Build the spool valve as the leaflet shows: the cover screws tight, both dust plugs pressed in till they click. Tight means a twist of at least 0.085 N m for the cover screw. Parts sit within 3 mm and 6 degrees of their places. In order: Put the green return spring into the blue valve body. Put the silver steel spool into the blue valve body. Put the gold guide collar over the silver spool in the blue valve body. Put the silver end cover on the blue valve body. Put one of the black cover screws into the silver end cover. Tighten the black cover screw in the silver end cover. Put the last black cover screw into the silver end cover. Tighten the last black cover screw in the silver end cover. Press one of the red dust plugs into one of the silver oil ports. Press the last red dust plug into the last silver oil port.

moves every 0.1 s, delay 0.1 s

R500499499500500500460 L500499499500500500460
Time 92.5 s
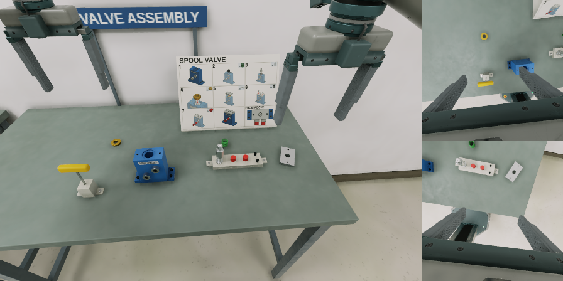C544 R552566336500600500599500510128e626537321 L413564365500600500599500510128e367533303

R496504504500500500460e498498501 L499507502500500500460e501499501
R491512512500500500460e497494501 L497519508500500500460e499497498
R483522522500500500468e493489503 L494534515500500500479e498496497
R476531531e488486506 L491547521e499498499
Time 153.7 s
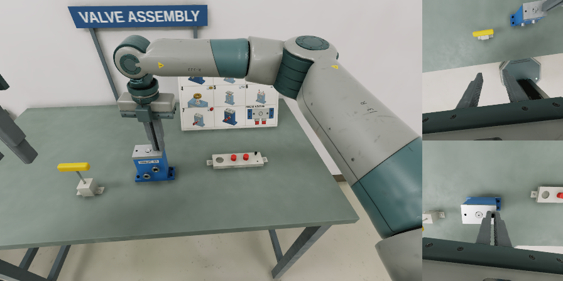C544 R460607353500600500597500476008e545541345 L410569308500600500600500508049e343531267

R501500499501565500500
R501500499501565500500
R501500499500564500500
R502500499500564500500
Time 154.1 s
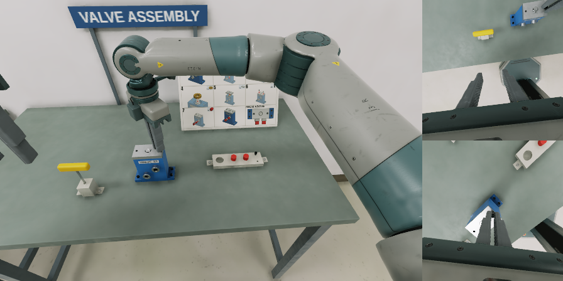C544 R460607353500600500552500415008e544539345 L410569308500600500600500508049e343531267

R502500499500564500500
R502500499501565500500
R502500499501564500500
R501500499500564500500
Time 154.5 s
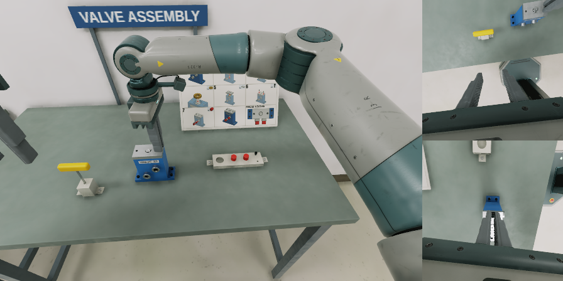C544 R460607353500600500477500403008e545537344 L410569308500600500600500508049e343531267

R501500499500564500500
R501500499500565500500
R501500499500565500500
R501500499500564500500
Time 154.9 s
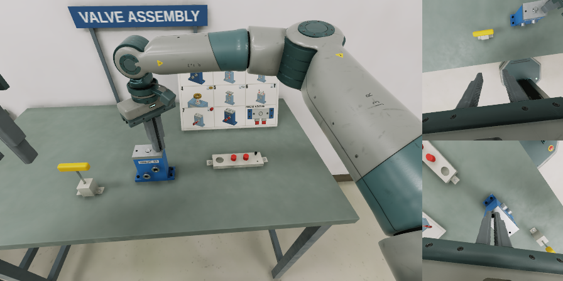C544 R460607354500600500415500447008e544535344 L410569308500600500600500508049e343531267

R501500499501564500500e497489498
R501500499501564500500
R501500499500564500500
R501500499500564500500
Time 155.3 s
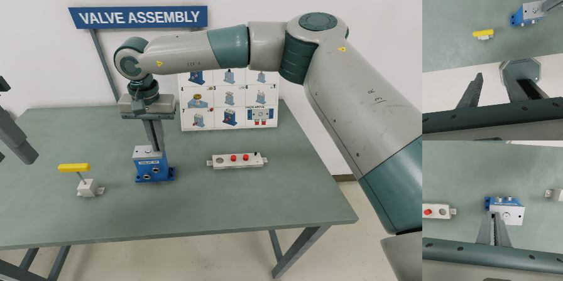C544 R460608354500600500402500521008e544531343 L410570308500600500600500508049e343532267

R501500499500564500500
R501500499500565500500
R501500499500565500500
R501500499500561500500
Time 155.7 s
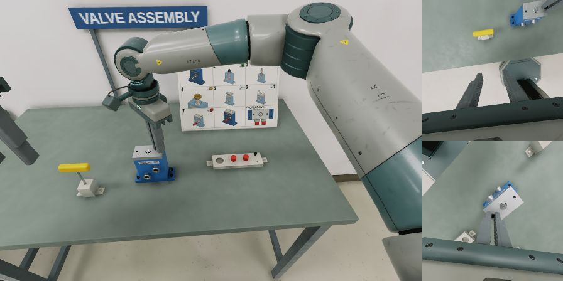C544 R460608354500600500445500584008e544528342 L410570308500600500600500508049e343532267

R501500499500542500500
R501500499500522500500
hold
hold
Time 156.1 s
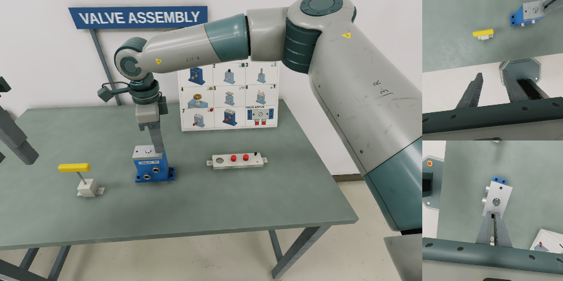C544 R460608354500600500480500598008e543526342 L410570308500600500600500508049e343532267

hold
R501500499500499500514
R501500499500499500509
hold
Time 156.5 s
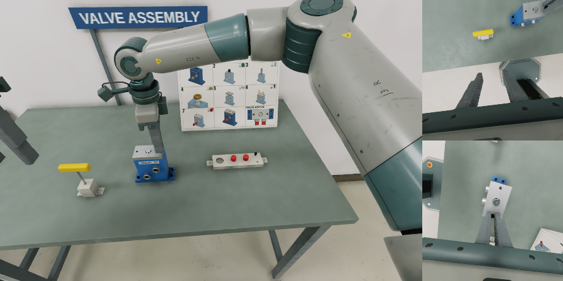C544 R460609353500600500480500598017e543526342 L410570308500600500600500508049e343532267

hold
R501498499500496500500
R501498499500478500500
R501499499500456500500
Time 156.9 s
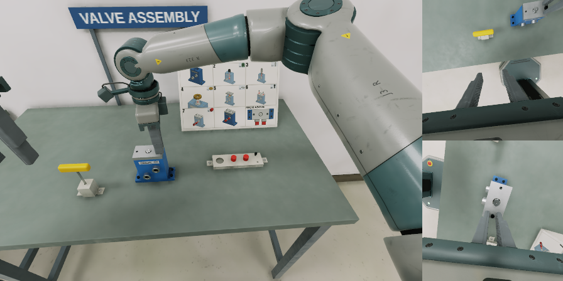C544 R460608353500600500473500596017e543526342 L410570308500600500600500508049e343532267

R501500499500440500500
R501500499500435500500
R501499499500434500500
R502499499501433500500e501509502
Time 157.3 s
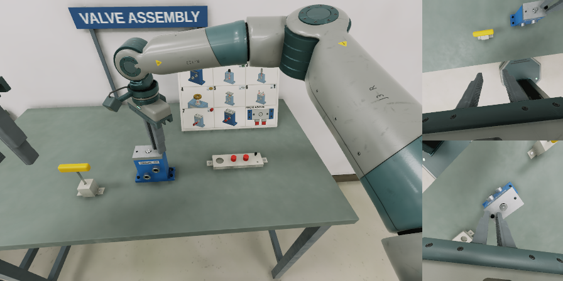C544 R460609353501600500415501553017e544531343 L410570308500600500600500508049e343532267

R502499499500433501500
R502499499500433500500
R501499499500434500500
R501499499500434500500
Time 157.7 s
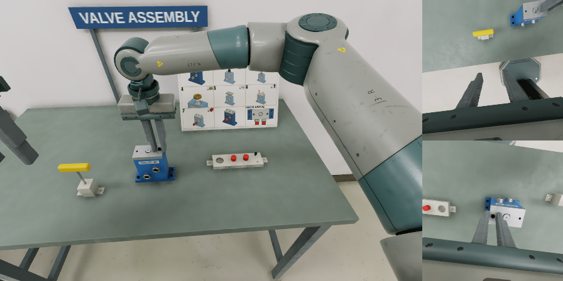C544 R460608353500600500403500475017e544533344 L410569308500600500600500508049e343531267

R501499499500433500500
R501499499500433500500
R501499499500433500500
R501499499500433500500
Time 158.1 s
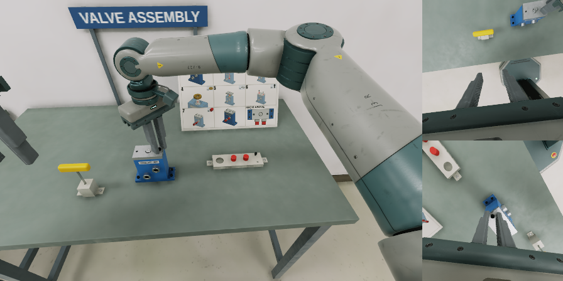C544 R460608353501600500451500413017e544537344 L410569308500600500600500508049e343531267

R501499499500433500500
R501499499500434500500
R501499499500434500500
R501499500500434500500
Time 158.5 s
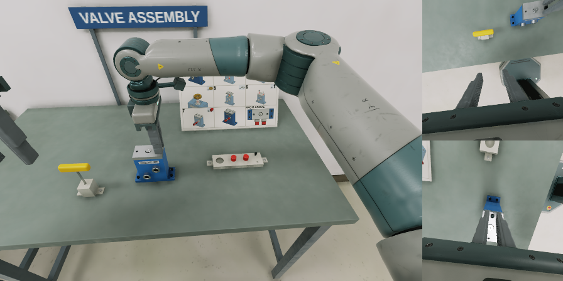C544 R460608353500600500529500404017e545540345 L410569308500600500600500508049e343531267

R501499499499433500500
R501499499499433500500
R502500499500433500500
R501499499500433500500e498503500
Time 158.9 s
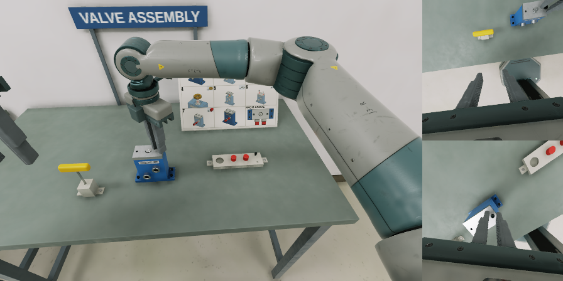C544 R460608353500600500589500455017e545543345 L410569308500600500600500508049e343531267

R501499499500433500500
R501498499500433500500
R501499499500434500500
R502499499500437500500
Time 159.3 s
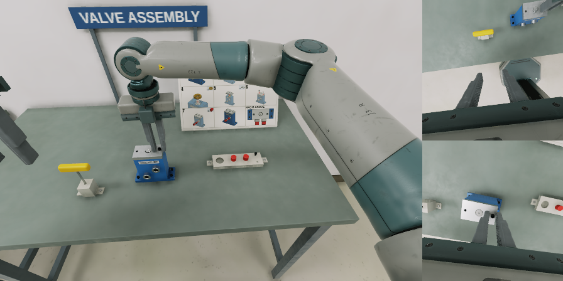C544 R460608354500600500594500533017e545544345 L410569308500600500600500508049e343531267

R502500499500456500500
R501500499500477500500
hold
hold
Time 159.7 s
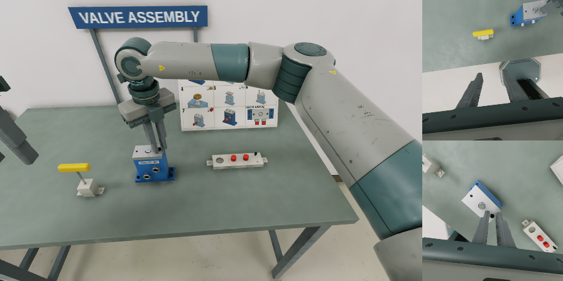C544 R460608354500600500575500567017e545545345 L410569308500600500600500508049e343531267

hold
R501499499501500500483
hold
hold
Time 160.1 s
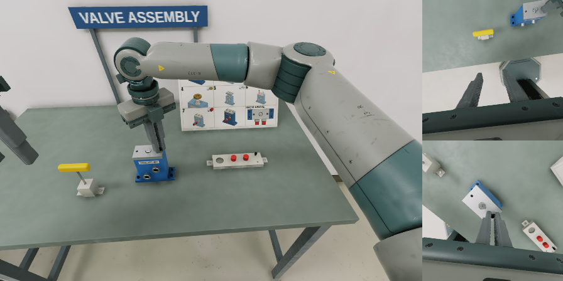C544 R460608353500600500575499567008e545544345 L410569308500600500600500508049e343531267

hold
R501498499500504500500
R501498499500523500500
R501498499500544500500
R501498499500559501500
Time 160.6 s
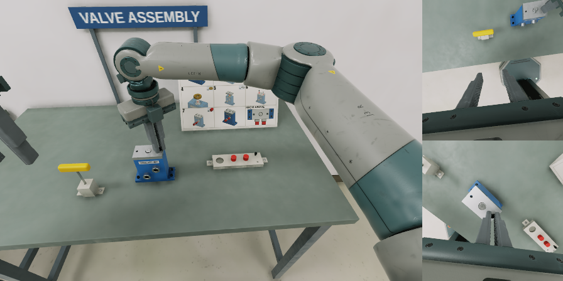C544 R460608353501600500583499555008e544544345 L410569308500600500600500508049e343531267

R501498499500565501500
R501498499500566501500
R501498499500567500500
R501498499500567500500
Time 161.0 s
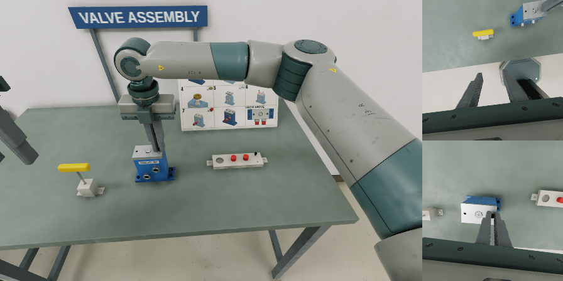C544 R460609353500600500598500482008e545543345 L410569308500600500600500508049e343531267

R501498499500567500500e499492499
R501498499501567500500
R501498499501567500500
R501498499501567500500
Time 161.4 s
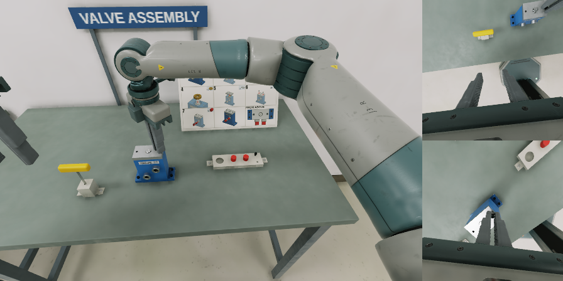C544 R460609353500600500554500416008e544540345 L410570308500600500600500508049e343532267

R501498499500566501500
R501498499500566501500
R501498499501566500500
R501498499501567500500
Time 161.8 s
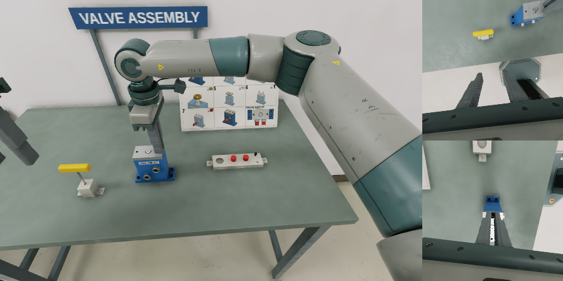C544 R460609353500600500478500403008e545539345 L410570308500600500600500508049e343532267

R501498499500567500500
R501498499500567500500e498491498
R501498499500567500500
R501498499501567500500
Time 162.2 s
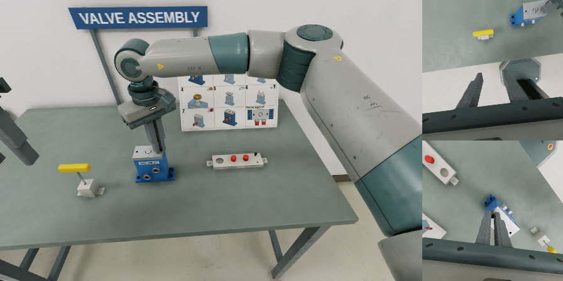C544 R460609353500600500414500449008e544535344 L410570308500600500600500508049e343532267

R501498499501567500500
R501498499501567500500
R501498499500566500500
R501498499500566500500
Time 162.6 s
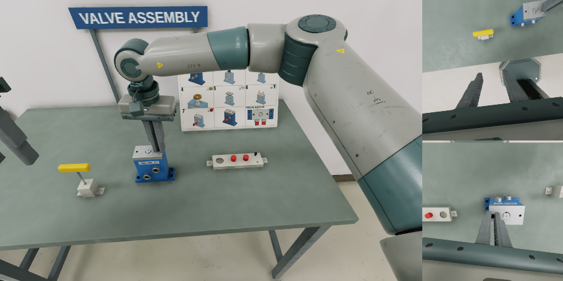C544 R460609353500600500404500527008e544532343 L410570308500600500600500508049e343532267

R501498499500567500500e496486496
R501498499500567500500
R501498499500563500500
R501498499500544500500
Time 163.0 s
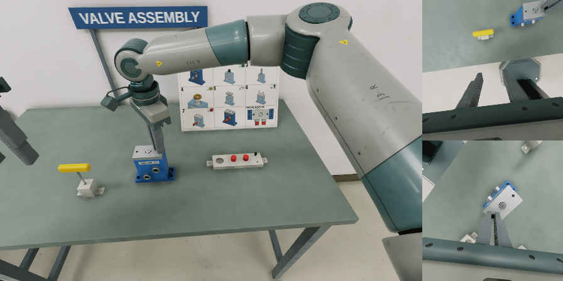C544 R460609353500600500452500588008e543527342 L410570308500600500600500508049e343532267

R502498499500523500500
hold
hold
hold
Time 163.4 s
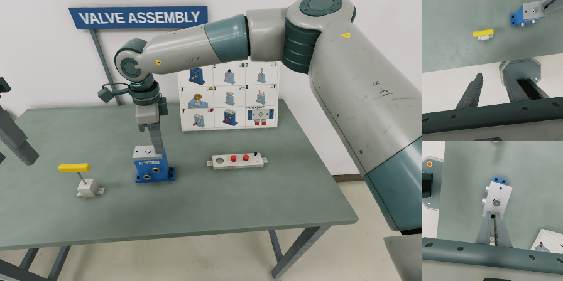C544 R460609353500600500480500598008e543526342 L410570308500600500600500508049e343532267

hold
hold
R501498499501500500515
R501498499501500500509
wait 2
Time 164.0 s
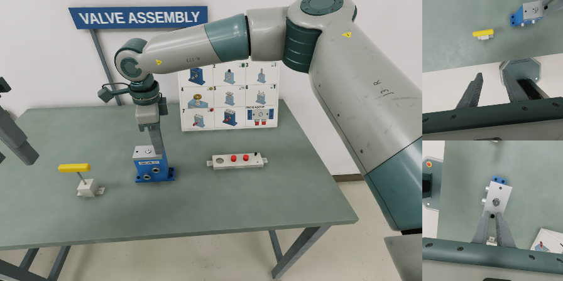C544 R460609353500600500480500598017e543525342 L410570308500600500600500508049e343532267

R501499499500488500500
R501499499500466500500
R501499499500447500500
R502499499500437500500
